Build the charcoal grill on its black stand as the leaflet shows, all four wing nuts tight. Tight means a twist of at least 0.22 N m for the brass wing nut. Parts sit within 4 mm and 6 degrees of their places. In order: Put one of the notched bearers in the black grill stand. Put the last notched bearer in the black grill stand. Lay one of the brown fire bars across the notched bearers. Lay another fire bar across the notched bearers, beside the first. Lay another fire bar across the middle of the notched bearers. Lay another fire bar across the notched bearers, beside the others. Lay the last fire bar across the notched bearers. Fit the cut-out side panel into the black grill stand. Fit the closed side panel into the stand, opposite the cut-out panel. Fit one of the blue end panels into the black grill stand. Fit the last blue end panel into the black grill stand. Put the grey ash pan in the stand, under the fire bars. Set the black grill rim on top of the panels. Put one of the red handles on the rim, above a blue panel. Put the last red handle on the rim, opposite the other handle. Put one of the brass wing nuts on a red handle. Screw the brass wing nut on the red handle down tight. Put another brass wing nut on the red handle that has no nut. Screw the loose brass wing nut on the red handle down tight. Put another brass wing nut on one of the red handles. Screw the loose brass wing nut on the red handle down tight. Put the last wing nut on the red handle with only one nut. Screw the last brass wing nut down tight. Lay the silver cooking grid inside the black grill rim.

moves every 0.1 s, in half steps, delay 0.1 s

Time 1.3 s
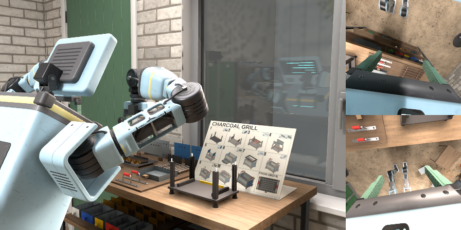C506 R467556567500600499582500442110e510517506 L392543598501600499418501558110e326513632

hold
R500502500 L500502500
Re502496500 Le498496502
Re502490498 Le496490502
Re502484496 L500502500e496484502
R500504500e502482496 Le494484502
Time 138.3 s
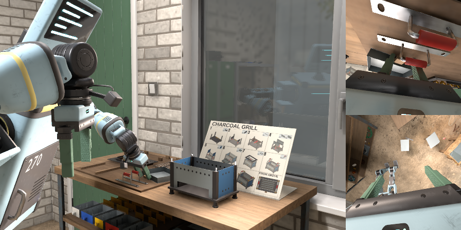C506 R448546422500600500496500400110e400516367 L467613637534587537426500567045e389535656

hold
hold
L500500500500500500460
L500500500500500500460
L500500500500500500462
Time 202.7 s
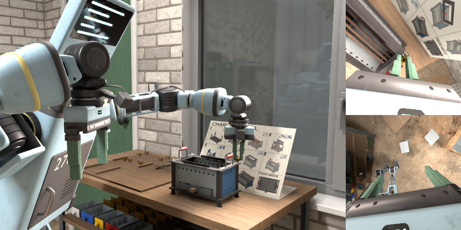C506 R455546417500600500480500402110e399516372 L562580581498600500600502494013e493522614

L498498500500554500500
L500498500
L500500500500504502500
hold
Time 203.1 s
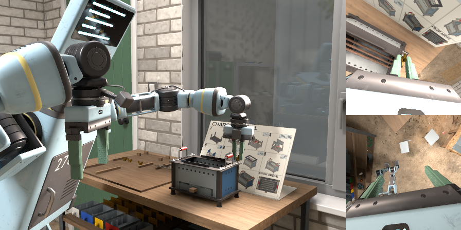C506 R455546418500600499480499402110e399517372 L562580582499600501592501460013e492522615

L500502500500500500500
hold
hold
L500508502500486500500
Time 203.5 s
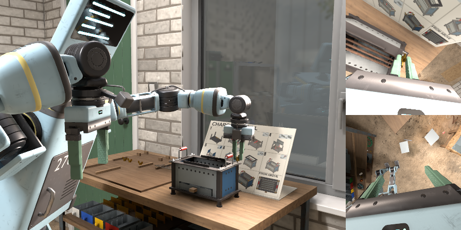C506 R455546417500600499480500402110e399517372 L562580581498600501591502460013e493522614

L500514504500472500500
L500512506500466500500
L498512508500466500500
L496514506500466502500e496494504
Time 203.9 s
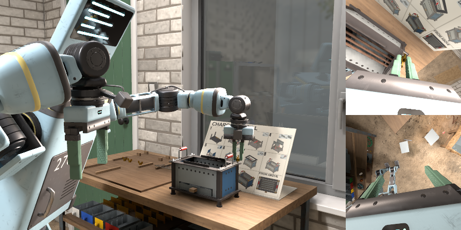C506 R455546417500600500480500402110e399517372 L562580582499600500597501475013e492522615

L494514502502466502500e496494502
L496514498502466502500
L500510492500466500500
L504508492500468502500
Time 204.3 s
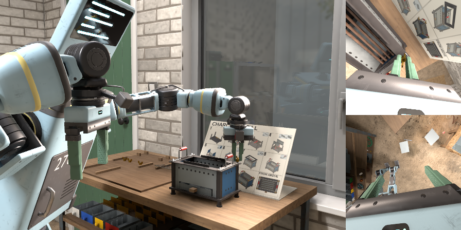C506 R455546418500600499480500402110e399516372 L561581582499600500600501500013e492521615

L506508494500468502500
L508508496498466500500
L510508500498466498500
L508508504498466498500
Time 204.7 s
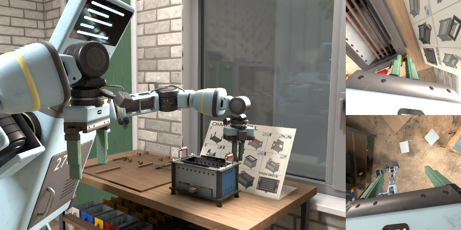C506 R455546417500600499480500402110e399516372 L561581582498600500597502524013e493522614

L506508506500468498500
L504508504500480500500
L502508500500494500500
L502508500500524500500e502498498
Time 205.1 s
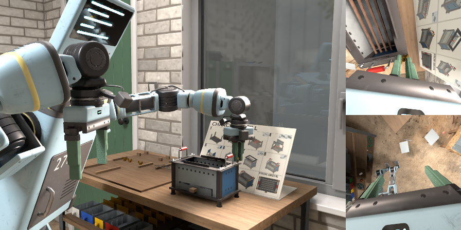C506 R455546417500600500480500402110e399516372 L562581582498600499591502542013e492522615

L502508500500552502500e500496496
L502506502502566502500
L504506502502566500500
L504506502500544500500
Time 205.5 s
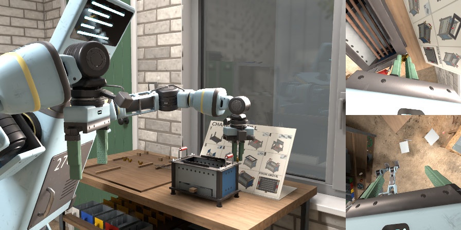C506 R455546417500600500480500402110e399517372 L561581582498600499599502513012e492521615

hold
hold
hold
L502502500500540500500
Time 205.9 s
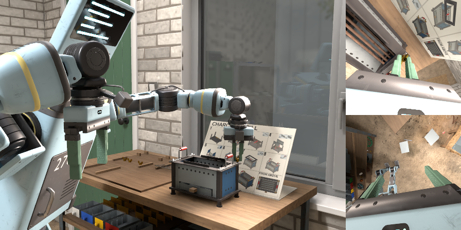C506 R455546417500600500480500402110e399517372 L561581582498600500600502494012e492522615

L500498500500572500500
L500498500500554500500
hold
L502498500500504500500
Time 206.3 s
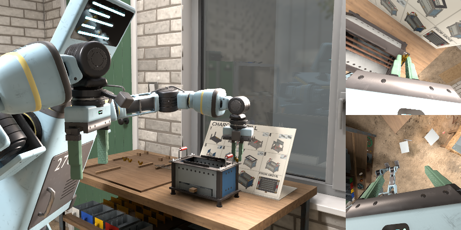C506 R455546418500600499480499402110e399517372 L561581582498600500592502461012e492522615

hold
L502498500500502500510
L502498498500500500507
hold
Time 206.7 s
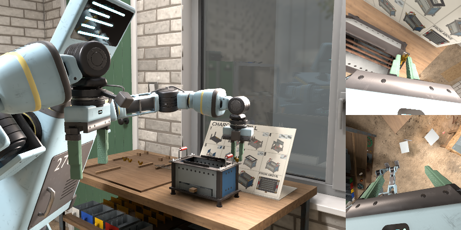C506 R455546417500600499480500402110e399517372 L561581582499600500591501460022e492522615

hold
L498496502
L498480502e500484498
L498466500
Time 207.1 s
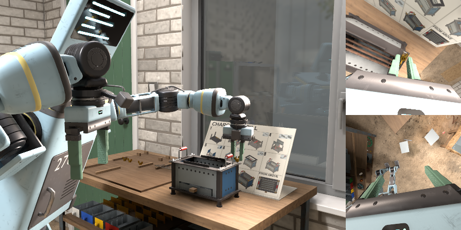C506 R455546417500600499480499402110e399517372 L561580582498600500592502460019e492522615

L498474498
L498492500
hold
hold
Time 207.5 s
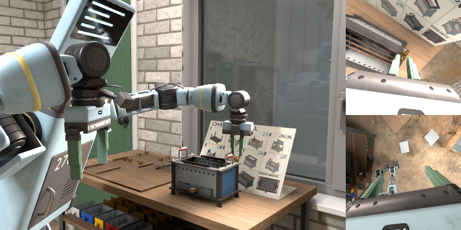C506 R455546417500600500480500402110e399516372 L561575582499600500592502460019e492519615

L485502519500500500481
L472506535
L479522529
L497536512
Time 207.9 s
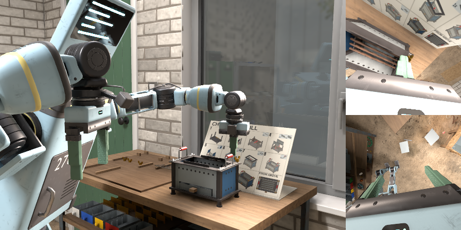C506 R455546417500600500480500402110e399516372 L557576586499600500592501460000e489520620

L526528507
L548508506
L551500486
L540500464
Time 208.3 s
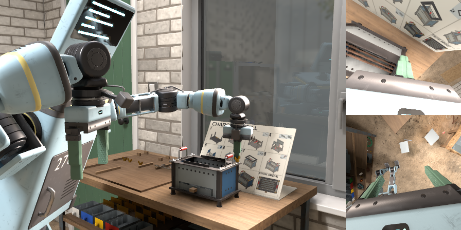C506 R455546417500600499480499402110e399516372 L563581588498600500592502460000e491523617

L513500447e518494461
L483500445
L456500464
L442500491
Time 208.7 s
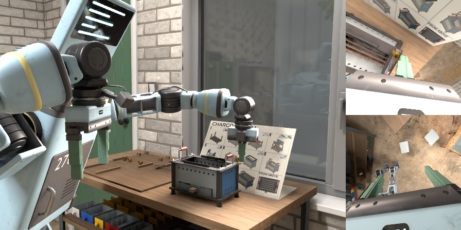C506 R455546417500600499480499402110e399516372 L564581577498600501592502460000e495522610

L451500526
L470500549500500502500
L503502556
L532502548
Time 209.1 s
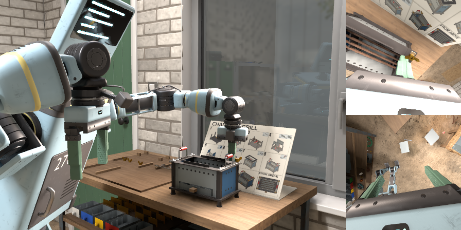C506 R455546417500600500480500402110e399516372 L556581583499600501592501460000e489522620

L551502523e522500461
L557498491
L542498462
L517500443
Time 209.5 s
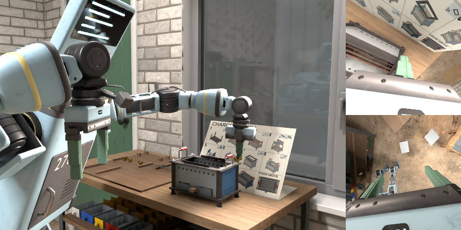C506 R455546418500600499480499402110e399517372 L566581586498600500592502460000e493523614

L481502447
L454500462
L444500493
L449502525e467490558
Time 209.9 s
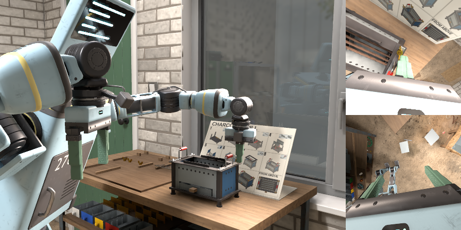C506 R455546417500600500480500402110e399517372 L561581577498600501592502460000e494522612

L472502549
L501500558
L534500546
L555500523500500500500
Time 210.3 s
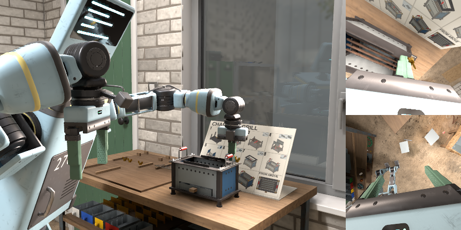C506 R455546417500600500480500402110e399516372 L557581587498600501592502460000e489522621

L555500485
L542500460
L513500445
L483500445e500488494
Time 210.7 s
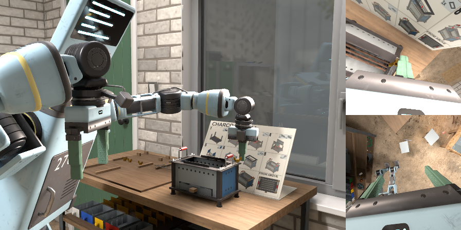C506 R455546417500600499480499402110e399516372 L567582583498600500592502460000e495523610

L456500464
L440500493
L451502528
L469502551
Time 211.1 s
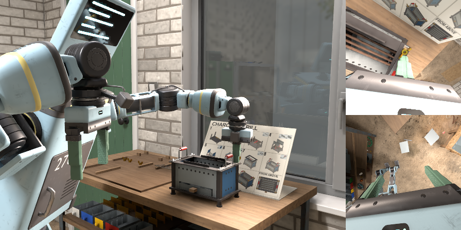C506 R455546417500600500480500402110e399516372 L558581578499600501591501459000e492521615

L503502556
L534500548
L553500521
L557500489
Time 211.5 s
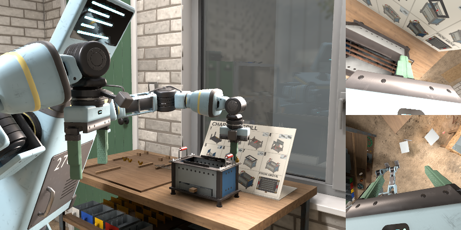C506 R455546418500600499480500402110e399516372 L560582588498600500592502460000e490522620

L540500460
L515500443e518496459
L481500447e500486496
L454500462
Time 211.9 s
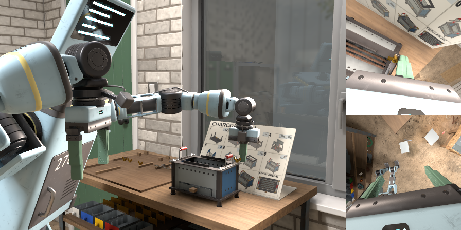C506 R455546418500600499480499402110e399516372 L566582580498600501592502460000e495523609

L446500497
L453498524
L471480527
L489464515
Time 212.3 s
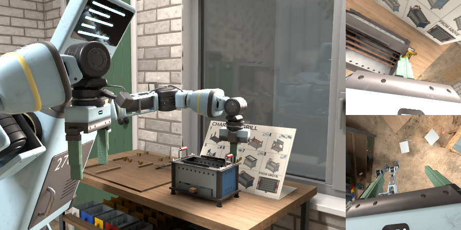C506 R455546417500600500480500402110e399517372 L556581580499600501591502460000e491521618

L500470504
hold
hold
hold
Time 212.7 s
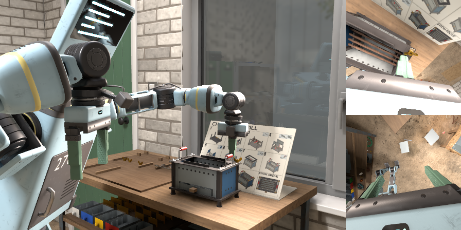C506 R455546417500600500480500402110e399517372 L556576581498600501591502460000e489520619

L522500505500460500525
L538500508500422500500e518494467
L530500505500408500500
L512498503500406498500
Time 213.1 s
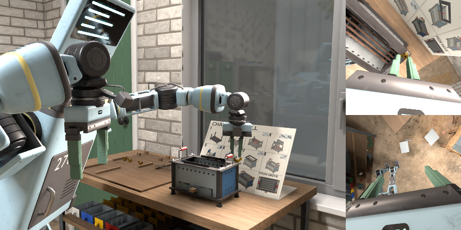C506 R455546417500600499480499402110e399516372 L561577582498600500600502496024e491519616

L500500500500406498500
L498500500500406498500
L500500500500406500500e496492502
L502504500500412500500
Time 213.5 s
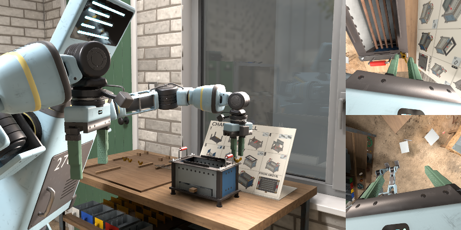C506 R455546418500600499480499402110e399516372 L561577582499600499579502561025e492519615

L502514500500444500500
L500528500
L500526500
L500516500
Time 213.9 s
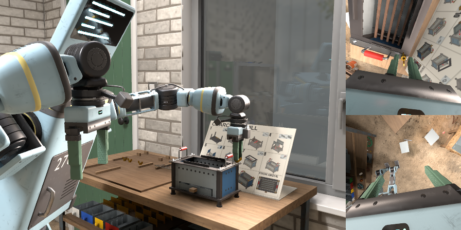C506 R455546417500600499480500402110e399517372 L561581582499600498554502584025e492520615

L500506500
hold
hold
L500500500500500500475
hold
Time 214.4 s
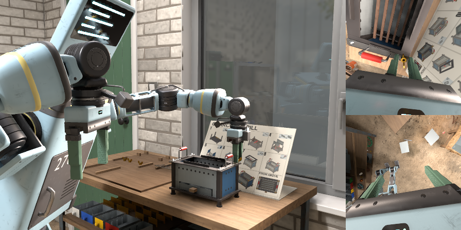C506 R455546417500600499480500402110e399517372 L561582582499600498555502584025e492521616

hold
hold
L500500500500506500500
L500500500500540500500
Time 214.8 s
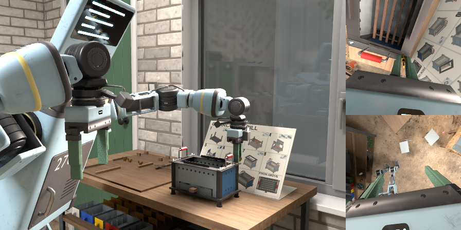C506 R455546418500600499480499402110e399517372 L561582582499600498554502584013e492521616

L500500500500576500500e502502498
L500500500500594500500
L500500500500598500500e500502500
L500500500500598502500
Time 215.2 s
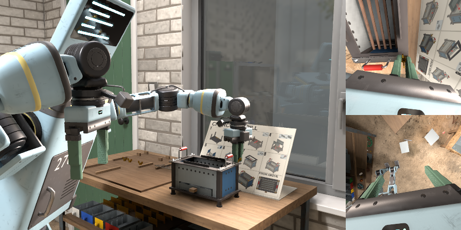C506 R455546417500600499480500402110e399516372 L561582582499600499587502550012e492521615

L500500500500598502500
L500500502500592502500e500498498
L500500502500586500500
L500500502500584500500
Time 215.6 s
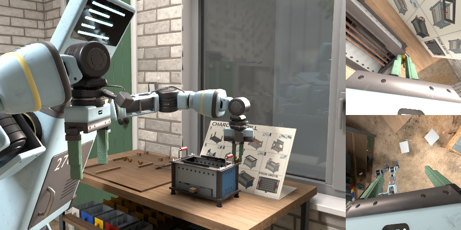C506 R455546417500600499480500402110e399517372 L561582582498600500598502481012e492522615

L502500502500580502500
L502500500500550502500
L502500500502518500500
hold
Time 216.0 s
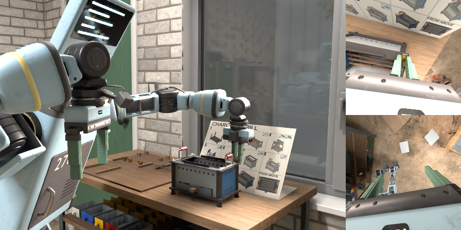C506 R455546417500600499480500402110e399517372 L561582582498600501576502435012e492523615

hold
L502500500500522500500
L502500500500544500500e500498500
L502500500500552500500
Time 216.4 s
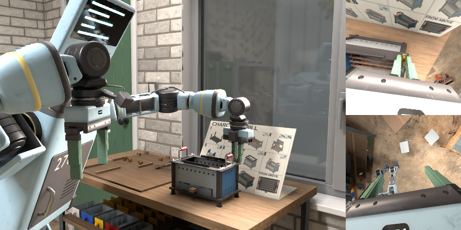C506 R455546417500600499480500402110e399517372 L561582582498600501571502429012e492523615

L502500500500550500500
L502500500500532500500
hold
hold
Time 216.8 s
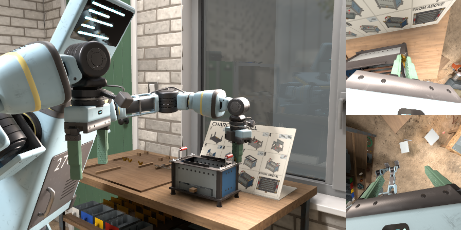C506 R455546417500600500480500402110e399517372 L561582582499600501545501411013e492523616

L502500500502502500510
hold
hold
hold
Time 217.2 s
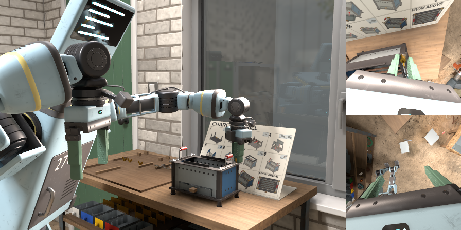C506 R455546417500600499480500402110e399517372 L562582582499600502544502410023e492523616

L498496500
L500472500
L498446502e496472500
L481436519498492500500e481466523
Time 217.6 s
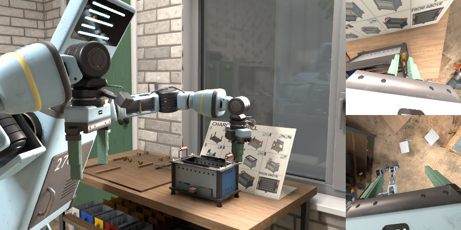C506 R455546417500600499480499402110e399517372 L561580583499600502544502410023e492522616

L460444542498482500500
L441466565500472500500
L428492579500468502500
L426500582500466502500
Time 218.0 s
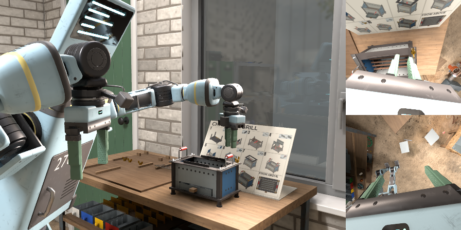C506 R455546417500600500480500402110e399516372 L554568591500600502555502416023e485517625

L424502582498464500500
L424502582498464500500
L424502582500466502500
L426504582500466502500
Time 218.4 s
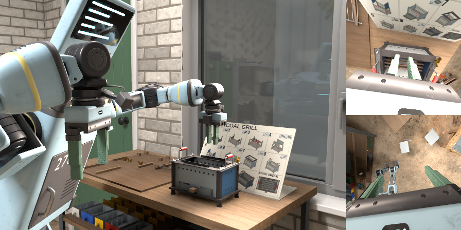C506 R455546417500600500480500402110e399516372 L537568609500600501575501433023e469522643

L426508582500466500500
L424514582500466500500
L426518580500466500500
L428524581500466502500
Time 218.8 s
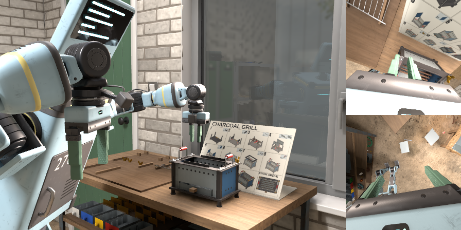C506 R455546417500600500480500402110e399516372 L521570627500600501589501455023e450529654

L428528579500466502500e417542520
L428530579500466500500e417546514
L428530579500466500500e417546510
L428530581500468500500
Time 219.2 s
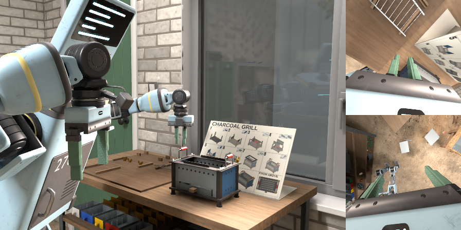C506 R455546417500600500480500402110e399517372 L505575645499600500598501479023e432538659

L428534581500468502500e420520502
L428530581500466500500e422500500
L428528581500466500500e426500496
L428528581500466500500e434512491
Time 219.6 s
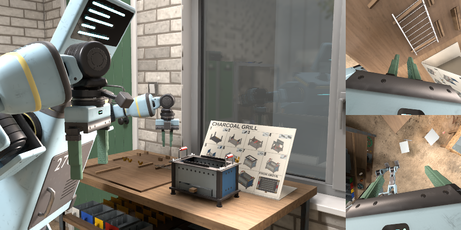C506 R455546417500600500480500402110e399517372 L490582662499600500600501504023e414542660

L430530581500466500500e442516489
L430530581502466500500e449514487
L428530581502468500500e455514488
L428530581500468500500e461510488
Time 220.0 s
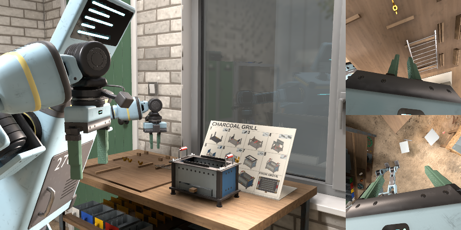C506 R455546417500600500480500402110e399516372 L474588680500600500596500530023e401545657

L428530581500466500500e468508490
L428530581502466500500e472506493
L428530581502466500500e482506491
L428530581500466500500e492504496
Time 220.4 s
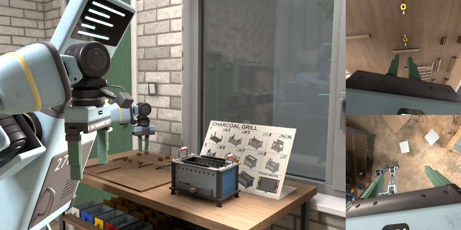C506 R455546417500600500480500402110e399517372 L458595697500600500585500552023e394547655

L432530577500468500500e500502500
L445522563502474502500e506504500
L462516544502482502500e506502500
L481508523502492500500
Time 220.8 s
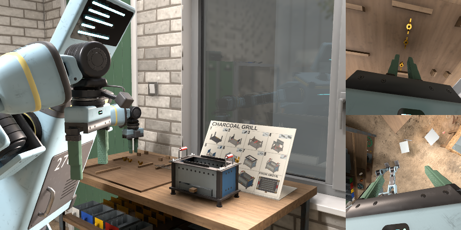C506 R455546418500600500480500402110e399517372 L443600713500600499571500571023e393548655

hold
hold
hold
L496514504500498500500
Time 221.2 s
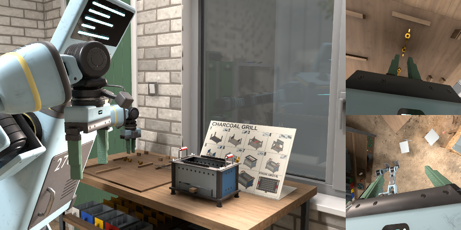C506 R455546417500600499480500402110e399517372 L441601716500600500568500573023e394548655

L492530510
L494542508500498500500
L498544504
L498540502
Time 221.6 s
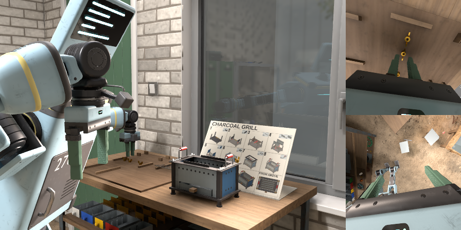C506 R455546417500600499480500402110e399517372 L440607718500600500567500574023e394550655

L500530500
L500516500
hold
L500500500
